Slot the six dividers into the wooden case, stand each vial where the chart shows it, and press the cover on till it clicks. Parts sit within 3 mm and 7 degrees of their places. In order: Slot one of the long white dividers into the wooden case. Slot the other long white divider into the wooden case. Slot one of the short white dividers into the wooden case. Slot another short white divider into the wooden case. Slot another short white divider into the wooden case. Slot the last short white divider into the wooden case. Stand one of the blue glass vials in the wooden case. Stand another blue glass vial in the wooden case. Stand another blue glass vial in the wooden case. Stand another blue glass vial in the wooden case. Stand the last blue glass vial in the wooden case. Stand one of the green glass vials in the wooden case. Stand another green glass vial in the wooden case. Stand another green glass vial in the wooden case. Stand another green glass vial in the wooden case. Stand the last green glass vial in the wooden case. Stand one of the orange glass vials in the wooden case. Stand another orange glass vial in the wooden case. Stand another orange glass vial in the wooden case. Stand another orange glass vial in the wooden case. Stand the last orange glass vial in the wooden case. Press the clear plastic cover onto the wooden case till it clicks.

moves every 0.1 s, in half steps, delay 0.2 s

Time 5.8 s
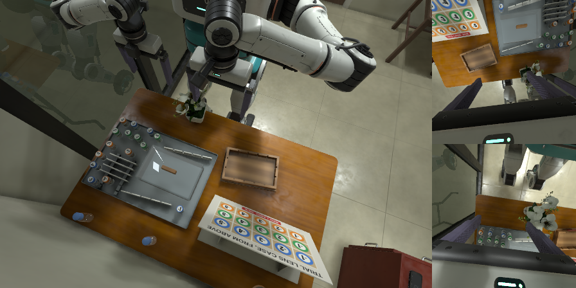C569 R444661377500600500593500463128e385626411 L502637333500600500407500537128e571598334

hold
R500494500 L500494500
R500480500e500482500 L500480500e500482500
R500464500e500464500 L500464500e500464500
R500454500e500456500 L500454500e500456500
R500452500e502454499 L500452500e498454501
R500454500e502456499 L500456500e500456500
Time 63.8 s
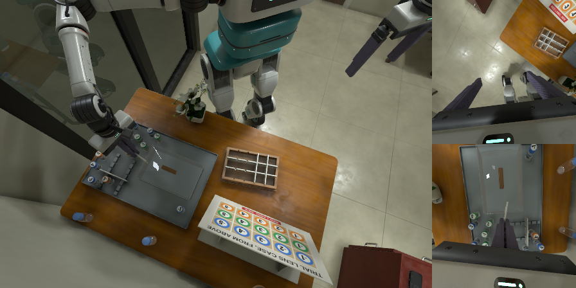C569 R435687314510599491438500421003e407602389 L605622356500600500407500462128e653583405

R605500495502534499500
R605500495502534499500
R604500493499534498500
R604500493499536498500
R604500493500536497500
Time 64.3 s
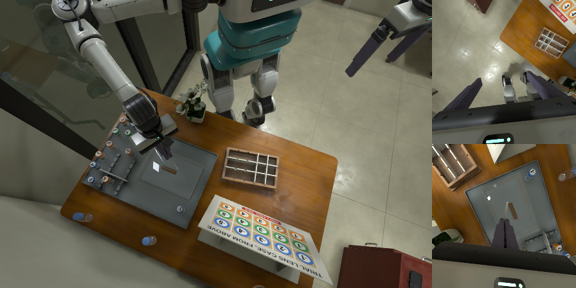C569 R464687312507599488417500445003e412604374 L605622356500600500407500462128e653583405

R604500493502534499500e550512419
R604500493500534500500e560506416
R603498491497534500500
R602500494499534498500
R604500493502534499500
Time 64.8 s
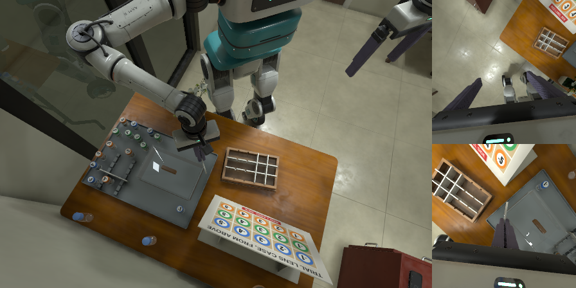C569 R493687310503599486403500475003e427608352 L605622356500600500408500462128e653584405

R605504495502534499500
R601510495499534498500
R586530496497532500500
R569548496499528498500
R540550498499518498500
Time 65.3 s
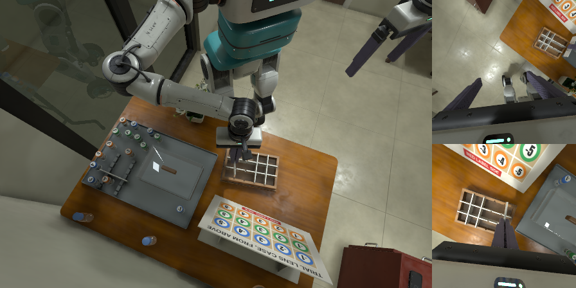C569 R521689309499599486400500507003e452613335 L605622356500600500407500462128e653584405

R516538498
R504522499
R500508500500500500500
hold
hold
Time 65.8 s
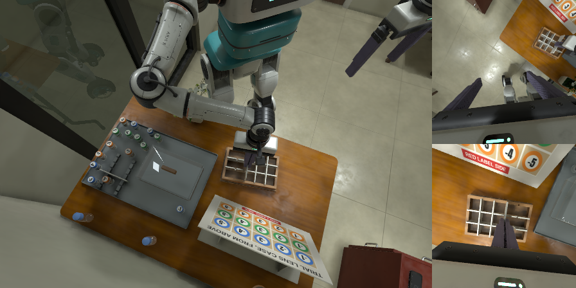C569 R529699308498599486402500518003e458617334 L605622356500600500407500462128e653584405

R497508500500502500500
R497518500
R498520501
R500516500
R500514500
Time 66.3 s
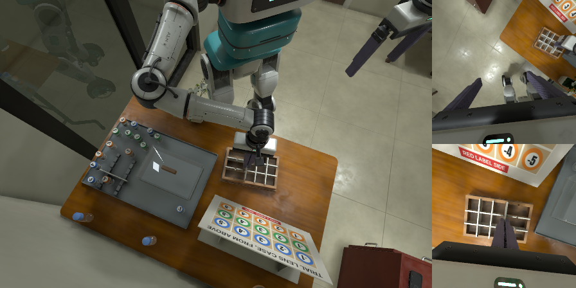C569 R529701308497599486402500519003e459619334 L605622356500600500407500462128e653584405

R501514502501500502500
R501516502
R499514498
R500506500
hold
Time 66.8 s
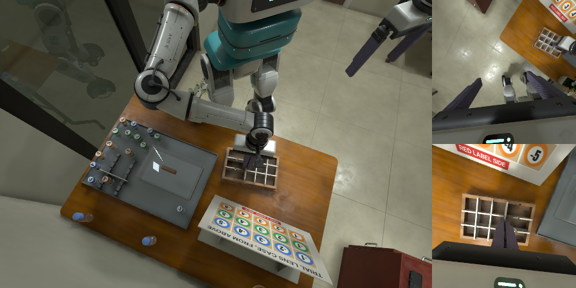C569 R529705308496599486402499519003e460621334 L605622356500600500407500462128e653584405

R500500500
hold
R500502500
R500510500
R500520500
hold
R500504500
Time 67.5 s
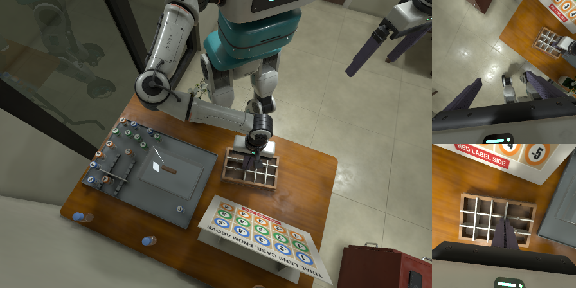C569 R529707308497599486402499519003e460622334 L605622356500600500407500462128e653584405

hold
hold
R500504500500500500515
R500504500500500500509
hold
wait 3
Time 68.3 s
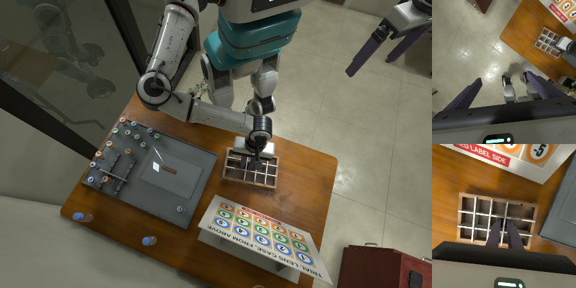C569 R529709308497599486402499519013e460622334 L605622356500600500407500462128e653584405

hold
hold
R500478500e496484498
R497454500e490472497
R492436499500496500500
R483428500502490499500
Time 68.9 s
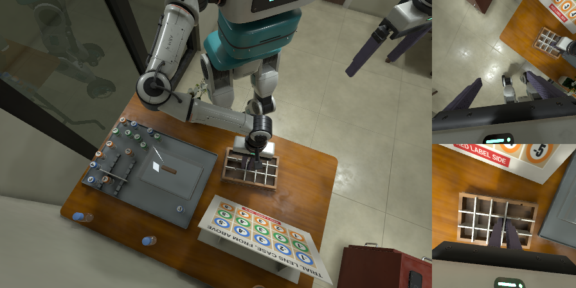C569 R529707308497599486402500519012e460621334 L605622356500600500407500462128e653583405

R455434496503480500500
R425450496503472500500
R406470494504468499500
R401488493504468499500
R398498493504468502500
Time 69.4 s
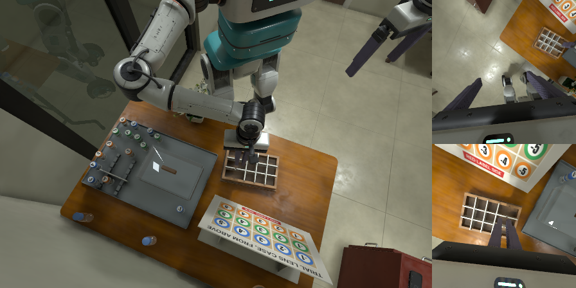C569 R516689308500599487400500502012e443611340 L605622356500600500407500462128e653584405

R398502493504468502500
R398502493504468502500
R397500491504468502500
R398500493504468502500
R398500493503468500500
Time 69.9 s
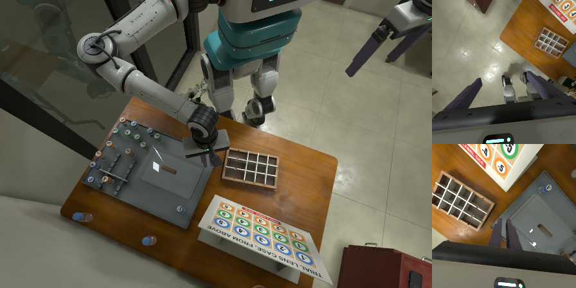C569 R488688305503600491404500471012e424608356 L605622356500600500407500462128e653584405

R396500494503468500500
R395500493502468503500
R397500491502468503500
R398500493502468503500
R396500494502468503500
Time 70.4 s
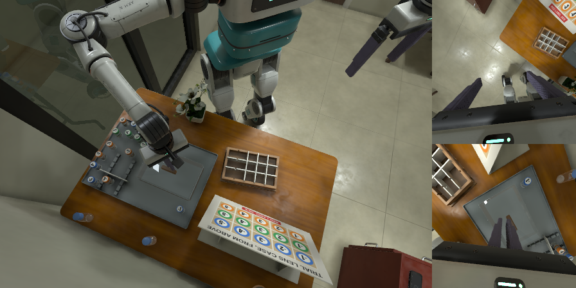C569 R459688303504600495417500444012e415606369 L605622356500600500407500462128e653584405

R395500493502468503500
R395500493502468503500
R396502494502468503500
R398502493501468504500
R398504490501468504500
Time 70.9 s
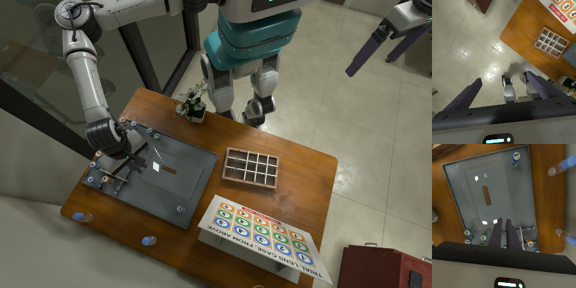C569 R430688301503600498438501422012e412604374 L605622356500600500407500462128e653584405

R407518492501470504500
R424536494501474504500
R453540497500484503500
R482536499500492503500
R494520499
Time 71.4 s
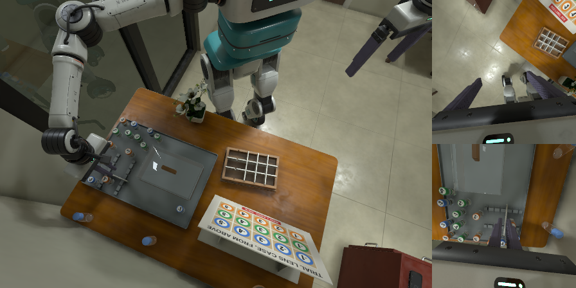C569 R407692300501600500460500409012e413605372 L605622356500600500407500462128e653584405

hold
R500500500
hold
R500502500
R500516500500502500500
R501532502
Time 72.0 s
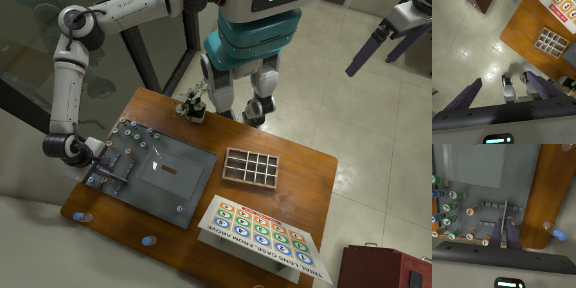C569 R404697299500600500463500407012e414607370 L605622356500600500407500462128e653584405

R501544502
R500556503
R500570503
R501580504
R494516492502500499503
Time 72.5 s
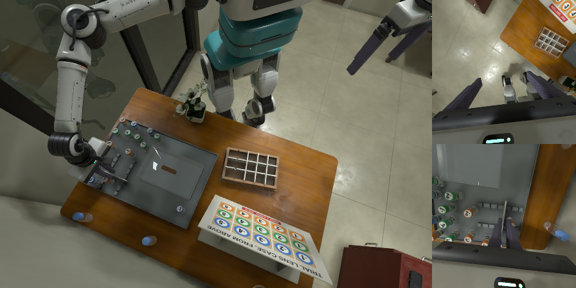C569 R404700299498600496461496408011e415607370 L606622357499600499407499462128e653583405

R494516492503500498503
R495518494502500496503
hold
R500518503503500498497 L498500497
R500516503
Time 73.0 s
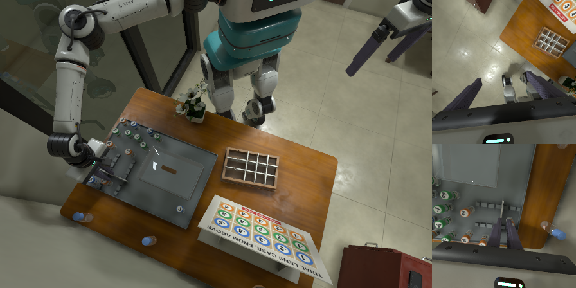C569 R403700298498600495461494408015e414607371 L605622356500600500408500462128e653584405

R501514504
R501512504504500499506
R501510504
R500508503
R500506503
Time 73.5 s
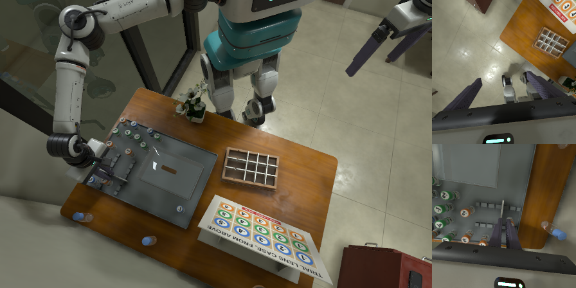C569 R404700298498600496461495408011e414607371 L605622356500600500407500462128e653584405

hold
R501502502
hold
hold
R501492504506498498504
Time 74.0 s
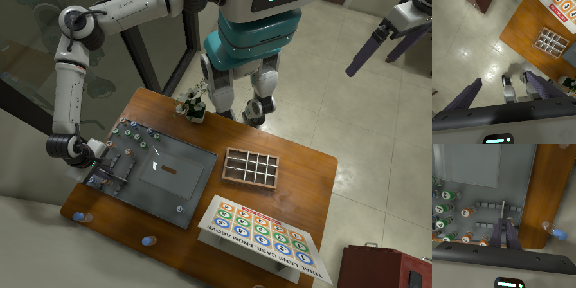C569 R404700298499600496461496408011e414607370 L605622356500600500407500462128e653584405

R499482508508498497500
R485486513
R467496519502500499497
R464502522
R469502518
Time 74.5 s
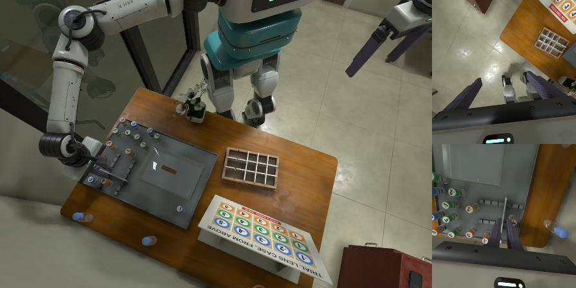C569 R400697301500600500462500407015e414606371 L605622356500600500407500462128e653584405

R481500511501500502507
R494500505
hold
hold
hold
hold
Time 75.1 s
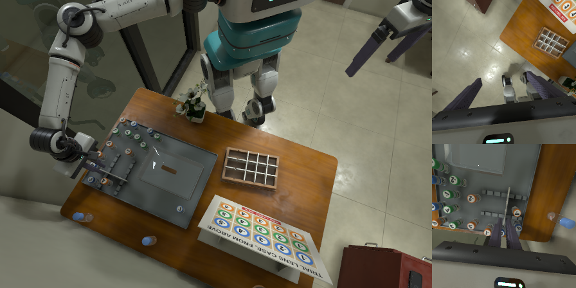C569 R396697304500600501462501407012e413606372 L605622356500600500407500462128e653584405

hold
R499514498
R499530498
R499540498
R500542500
R500536500
R500526500497500500500
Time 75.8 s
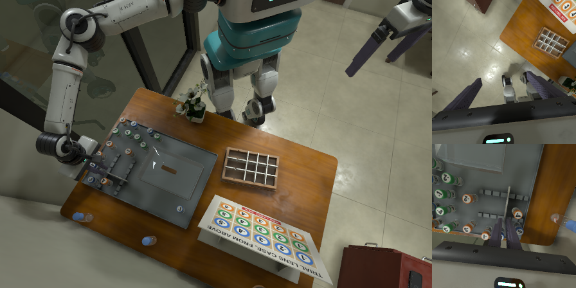C569 R396704303500600501462501407012e414608370 L605622356500600500407500462128e653584405

R500514500
hold
hold
hold
R502500499500500500489
hold
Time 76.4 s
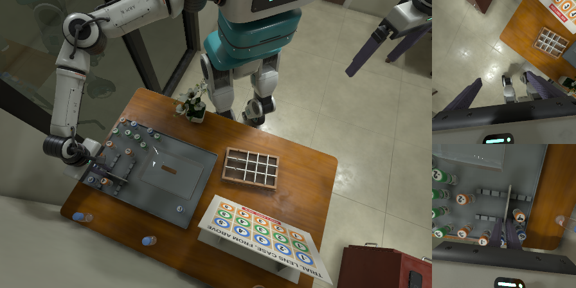C569 R396709303500600500462500407012e415609369 L605622356500600500407500462128e653584405

hold
hold
hold
hold
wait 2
R500478500
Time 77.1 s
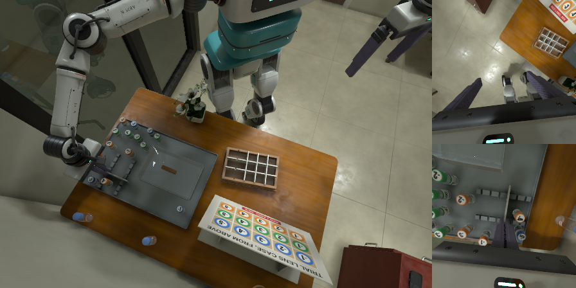C569 R396709303500600500462500407003e415609369 L605622356500600500407500462128e653584405

R500456500
R498440501
R501434502500502500500
R517430503502508499500
R538432504502514499500
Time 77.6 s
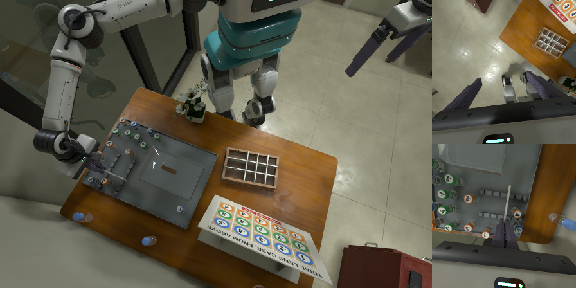C569 R396699303500600499462500407003e413607372 L605622356500600500407500462128e653584405

R566454509500522500500
R590480511502528499500
R601494513502530499500
R604500513502530499500
R602500514500532497500
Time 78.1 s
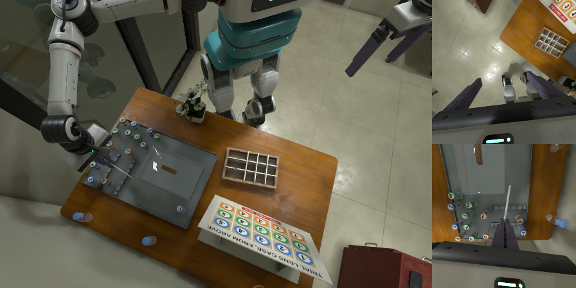C569 R415686306500600500443500418003e410602379 L605622356500600500407500462128e653584405

R602500514500532497500
R602502514502532499500
R604502513502532499500
R604500513499532498500
R602500514499532498500
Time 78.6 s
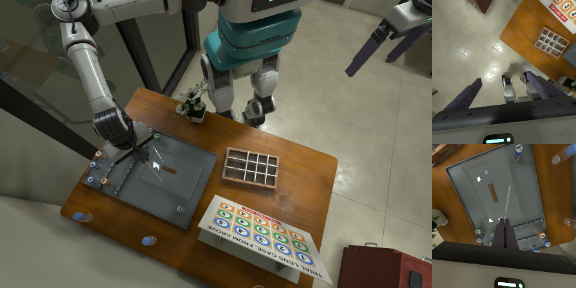C569 R444686310500600500421500439003e412603376 L605622356500600500407500462128e653584405

R602500514502532499500
R602500514502530499500e524516452
R604500513500530500500e529514449
R602500514499532498500e535514447
R601500513500532497500e541518445
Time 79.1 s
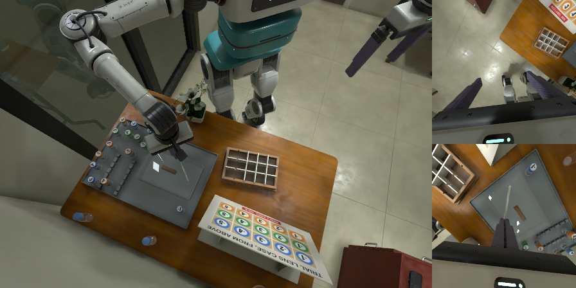C569 R472686314500600500407500464003e418607364 L605622356500600500407500462128e653583405

R601500513502532499500e549520442
R602500514500532500500e553516441
R602500514499532498500e562518442
R603504511499532498500
R599514514502530499500
